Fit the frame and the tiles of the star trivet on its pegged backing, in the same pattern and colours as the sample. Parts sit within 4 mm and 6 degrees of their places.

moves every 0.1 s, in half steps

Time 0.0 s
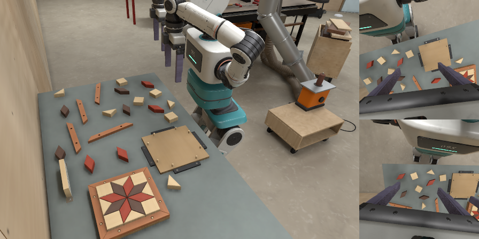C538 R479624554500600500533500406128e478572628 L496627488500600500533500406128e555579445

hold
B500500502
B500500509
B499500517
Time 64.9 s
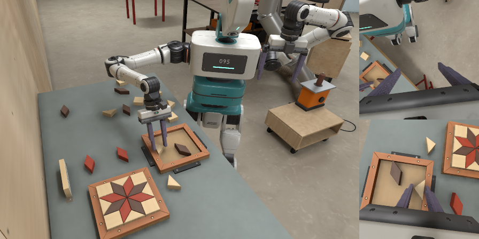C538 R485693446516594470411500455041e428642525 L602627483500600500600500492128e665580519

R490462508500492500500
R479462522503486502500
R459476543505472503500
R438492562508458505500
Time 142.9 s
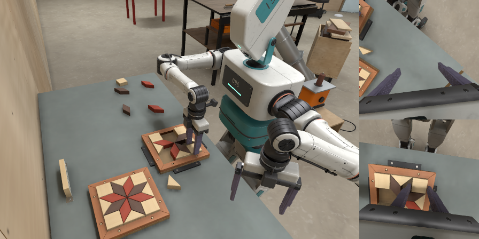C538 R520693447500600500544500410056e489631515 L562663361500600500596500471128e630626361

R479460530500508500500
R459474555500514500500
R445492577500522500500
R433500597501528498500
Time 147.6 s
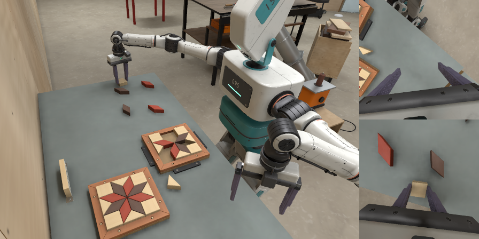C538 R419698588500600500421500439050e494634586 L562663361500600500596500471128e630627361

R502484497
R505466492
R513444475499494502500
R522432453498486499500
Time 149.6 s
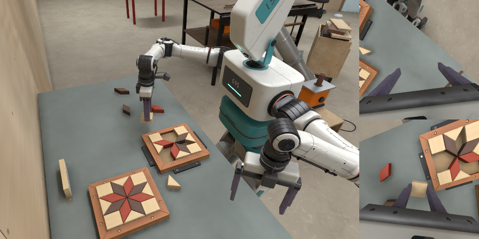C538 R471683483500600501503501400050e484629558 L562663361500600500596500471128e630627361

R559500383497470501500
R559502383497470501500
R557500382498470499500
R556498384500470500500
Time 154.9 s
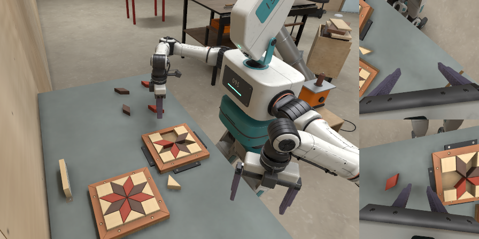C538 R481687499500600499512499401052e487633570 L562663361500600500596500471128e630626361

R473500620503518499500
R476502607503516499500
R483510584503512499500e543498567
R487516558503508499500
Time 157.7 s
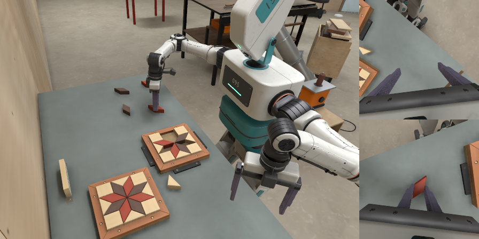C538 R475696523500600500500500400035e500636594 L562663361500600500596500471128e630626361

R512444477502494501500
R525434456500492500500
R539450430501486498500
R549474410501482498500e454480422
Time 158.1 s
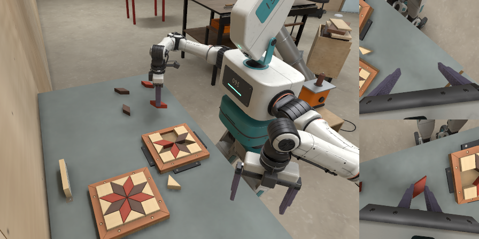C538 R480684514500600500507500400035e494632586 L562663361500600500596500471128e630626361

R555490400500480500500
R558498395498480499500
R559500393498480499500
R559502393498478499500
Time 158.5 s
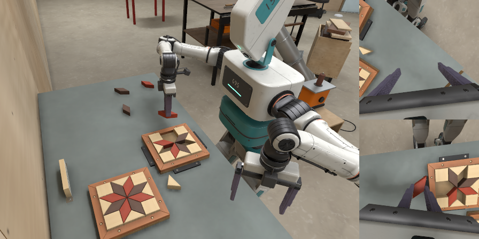C538 R493683491500600501522501402035e485630564 L562663361501600500596499471128e630627361

R559500393497478501500
R559500393498480499500
R556500398498480499500
R553502408497482501500
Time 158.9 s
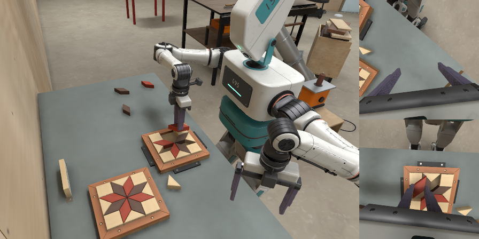C538 R506683468500600501537501407035e483628537 L562663361501600500596499471128e630627361

R540510428497486501500
R526520450498490499500
R513522475498494499500
R504518493
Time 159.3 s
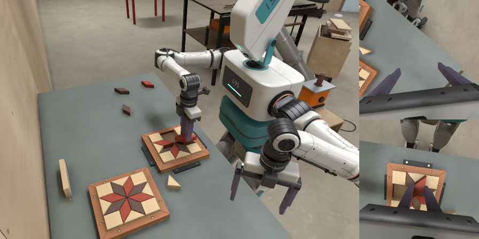C538 R513687456500600500545500411035e485630525 L562663361501600500596499471128e630627361

R500510500
hold
R500500500
hold
R500500500
R498502499
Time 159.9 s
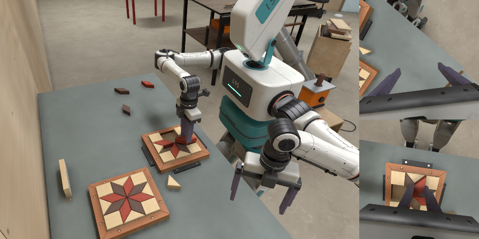C538 R513688456500600500545500411035e485630525 L562663361500600500596500471128e630627361

R498504499502502501500
R498506499
R500508500
R500512500
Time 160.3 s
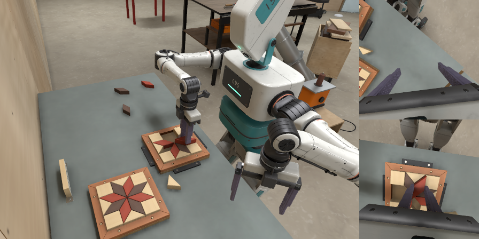C538 R513689456500600501544501410035e485631524 L562663361500600500596500471128e630627361

R500512500
R500510500
R500510500
R500510500
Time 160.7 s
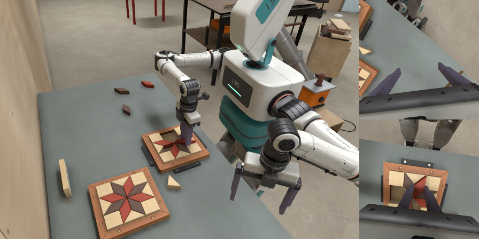C538 R513692456500600501544501410035e485632525 L562663361500600500596500471128e630627361

R500510500498500499510
R500506500498500499506e499496506
hold
hold
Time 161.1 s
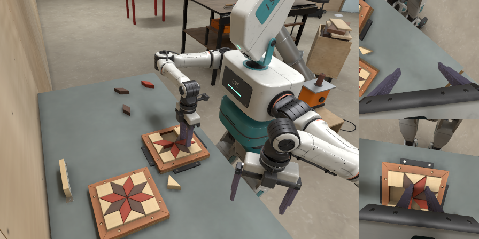C538 R513693456500600500544500410045e485632525 L562663361501600500596500471128e630627361

hold
hold
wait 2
R499488502502500501511
R496476507500502500500
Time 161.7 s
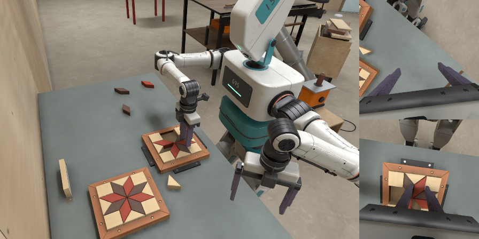C538 R513692456500600500544500410041e485631525 L562663361500600500596500471128e630627361

R481470523500508500500
R464472543500512500500
R445482565500518500500
R431494584500526500500
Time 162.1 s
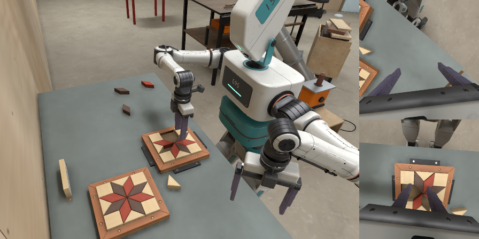C538 R505687465500600500536500407052e483629536 L562663361500600500596500471128e630627361

R422500595500528500500
R420502599500530500500
R419500600502530501500
R419500600502530501500
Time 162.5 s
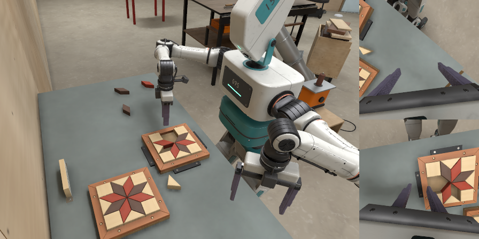C538 R487687487500600499513499401052e484631561 L562663361500600500596500471128e630627361

R417500599502530501500
R417500599503530499500e529496579
R420500599500530500500
R418500597502530501500
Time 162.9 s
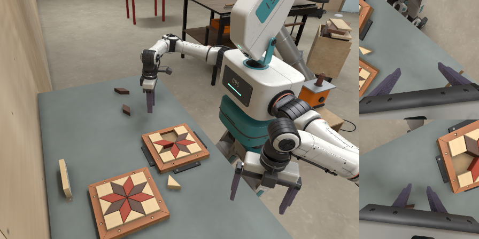C538 R469687509500600499490499401052e491631580 L562663361500600500596500471128e630626361

R417500599502528501500
R417500599502528501500
R419500600502530501500
R418498597502530501500
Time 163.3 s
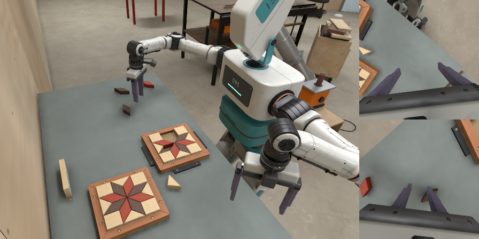C538 R450687531501600500468500405052e496632589 L562663361500600500596500471128e630626361

R418498597502530501500
R418500597501530503500
R421500592501528503500
R428500585502526501500
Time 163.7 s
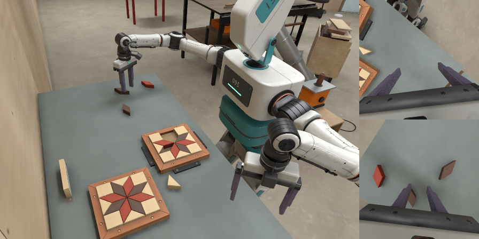C538 R433687553501600499447500415052e496632590 L562663361500600500596500471128e630626361

R444506564502520501500
R461514544501514503500
R477518521
R490516505
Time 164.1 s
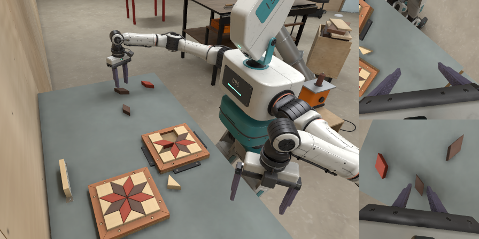C538 R424689564501600499438500422052e494633586 L562663361500600500596500471128e630626361

R498508499502500501500
R500502500
hold
hold
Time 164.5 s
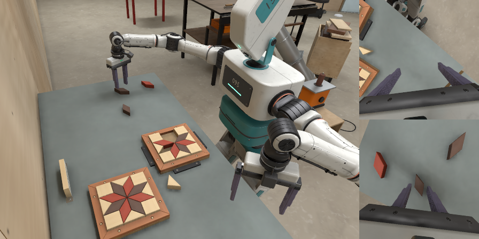C538 R423691564500600500438500422052e494633586 L562663361500600500596500471128e630626361

R497510501
R496522502
R497526501
R498524499
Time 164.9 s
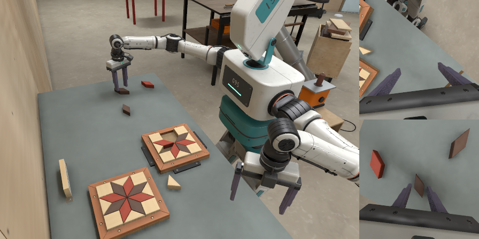C538 R423695564500600500438500422052e494634586 L562663361500600500596500471128e630626361

R498520499
R500514500
hold
hold
R500500500500500500473
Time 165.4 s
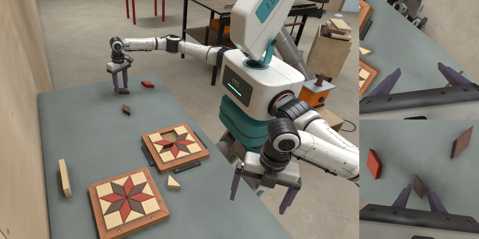C538 R423698564500600500438500422052e494636586 L562663361500600500596500471128e630626361

hold
hold
hold
hold
hold
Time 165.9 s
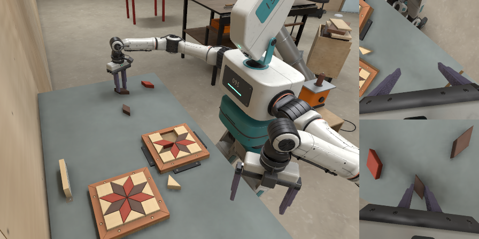C538 R423698564500600500438500422035e494636586 L562663361500600500596500471128e630626361

hold
hold
R501484498
R504466493500498500500e502480501 Le500500500
R515444476500492500500
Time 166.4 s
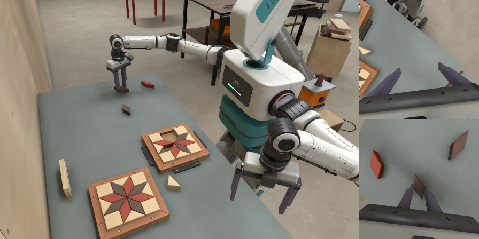C538 R423692563500600500439500421035e494634586 L562663361501600500596499471128e630626361

R527434456500488500500
R542450429500482500500
R553474408500474500500
R560490396501470498500
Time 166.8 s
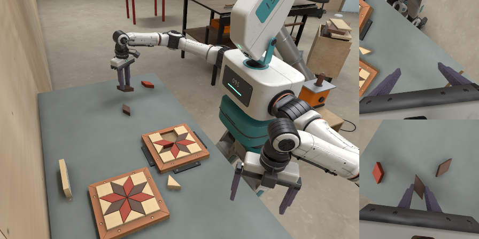C538 R433683546499600501453500412035e495630587 L562663361501600500596499471128e630626361

R565498392499470497500
R566502390498470499500
R566502390498470499500
R564500389499470497500
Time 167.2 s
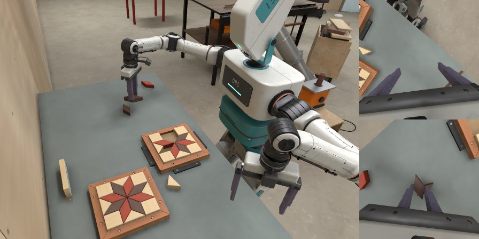C538 R448683521499600501474500403035e492631582 L562663361501600500596499471128e630626361

R564500389499470497500e474492446
R564500389498470499500
R564500389498470499500
R565500392498470499500
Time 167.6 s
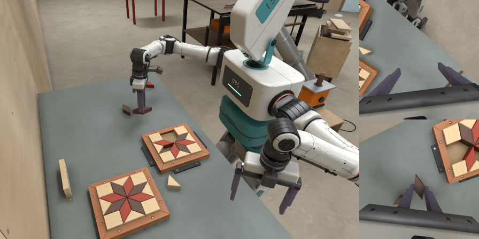C538 R463683497500600501498501400035e486630569 L562663361501600500596499471128e630627361

R565500392498470499500
R564500389500470500500
R564502389500470500500
R563500391498470499500
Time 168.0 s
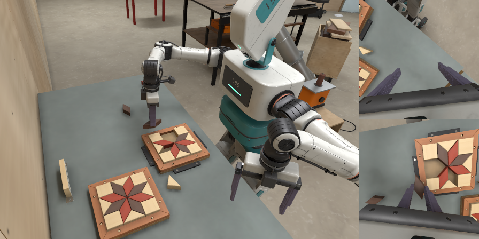C538 R477683472500600501521501402035e483629548 L562663361501600500596499471128e630627361

R564500394498470499500
R562500397497472501500
R555502405499474502500
R543510428500480500500
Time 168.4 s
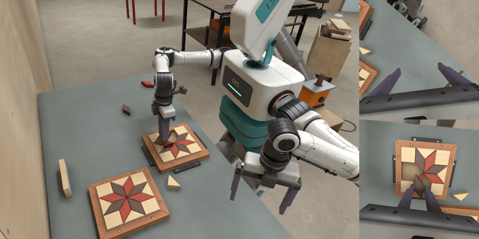C538 R490684451500600501541501409035e485628526 L562663361501600500596499471128e630627361

R529518450498488499500
R514520473497494501500
R505518492
R501510498
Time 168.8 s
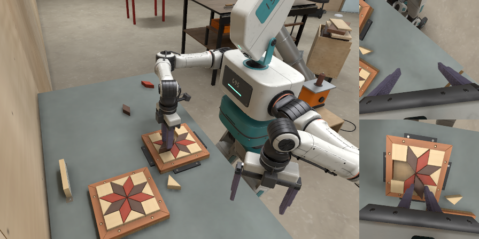C538 R493688446500600500545500411035e487630519 L562663361501600500596499471128e630627361

hold
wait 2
R499500502
R499502502
R499506502
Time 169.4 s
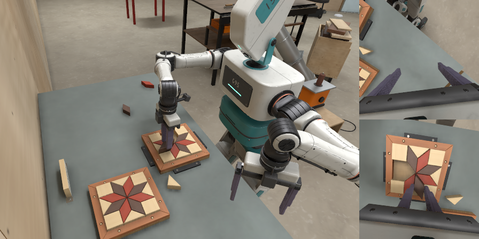C538 R493688446500600500545500410035e487630520 L562663361500600500596500471128e630627361

R500510500
R500512500
R500512500
R500510500
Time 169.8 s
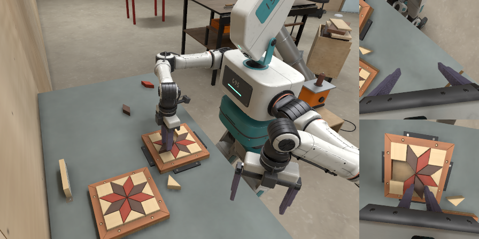C538 R493690446500600500545500410035e487632520 L562663361500600500596500471128e630627361

R500510500
R500510500
R500510500
R500508500500500500510
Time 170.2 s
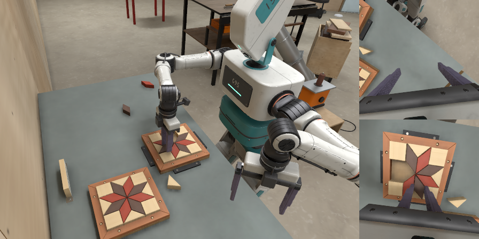C538 R493693446500600500545500410035e487633520 L562663361500600500596500471128e630627361

R500504500500500500506
hold
hold
hold
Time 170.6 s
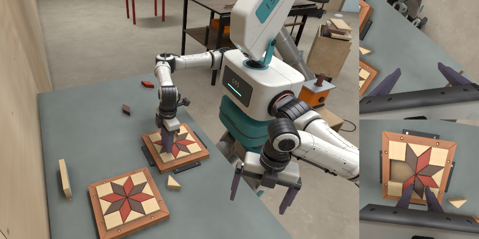C538 R493693446500600500545500410041e487633520 L562663361500600500596500471128e630627361

hold
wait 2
R498484503500500500540
R498464511500502500540
R496434533500508500540
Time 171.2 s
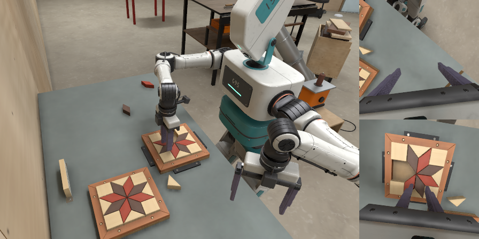C538 R493689447500600500544500410041e486631521 L562663361500600500596500471128e630627361

R492410559500512500540e491442553
R488400587500518500540e491424582
R485406608501522498540e499418608
R484432620501524498540e504442618
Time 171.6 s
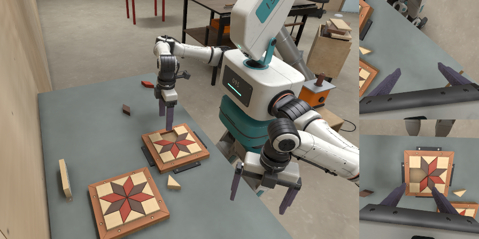C538 R490669465499600499532500405100e485616538 L562663361500600500596500471128e630626361

R484460624501526498528
R483482626501528498500
R483496626501528498500
R483500626503526499500
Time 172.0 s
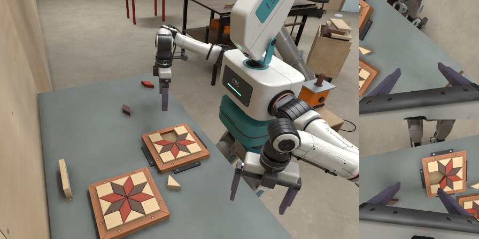C538 R486663492499600499512499401128e488615566 L562663361500600500596500471128e630627361

R483502626503526499500e539516611
R482502628503526499500e550516609
R483502626501526498500
R483500626501526498500
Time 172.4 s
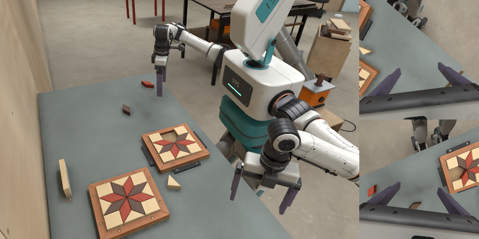C538 R482663520499600499492499400128e498620590 L562663361500600500596500471128e630627361

R481500625503528499500
R481500625503528499500
R483502622503526499500
R485502608503522499500
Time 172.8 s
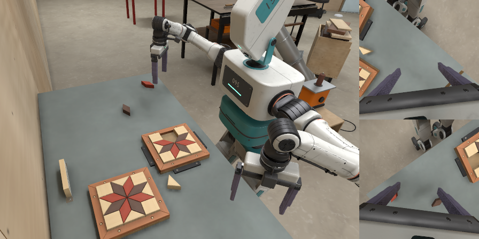C538 R479663547500600499471499404128e513627607 L562663361500600500596500471128e630627361

R488500591503518499500
R489500566503514499500e537504523 Le499500502
R492500542502510501500e527498514
R496498521e513500506
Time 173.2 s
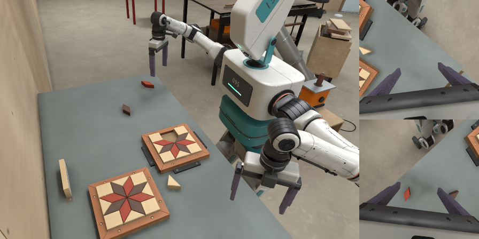C538 R476663563500600499461499408128e522629613 L562663361500600500596500471128e630626360

Re504500500
hold
R498500499
hold
